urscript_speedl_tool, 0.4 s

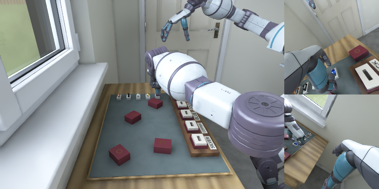R 200 187 1142, 0 100 0, -100 0 -5, 119, tips 21 -14 152, 30 130 154, 6 130 155. L 68 412 868, -1 100 6, 10 6 -99, 16, tips 24 -32 133, 26 -83 134, 9 -54 92. Base. Camera 452, -1 44 90, 100 1 0

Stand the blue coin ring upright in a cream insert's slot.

speedl(in_tool([0.000, 0.000, 0.000, 0.00, 0.00, 0.00]), a=5) # right
rq_move(0) # right
set_thumb([0.000, 0.000, 0.000]) # right
set_index([0.000, 0.000, 0.000]) # right
set_middle([0.000, 0.000, 0.000]) # right
speedl(in_tool([0.000, 0.001, 0.018, 0.00, 0.00, 0.00]), a=5) # left
rq_move(218) # left
set_thumb([0.000, 0.000, 0.000]) # left
set_index([0.000, 0.000, 0.000]) # left
set_middle([0.000, 0.000, 0.000]) # left
set_base([0.000, 0.000, 0.000])
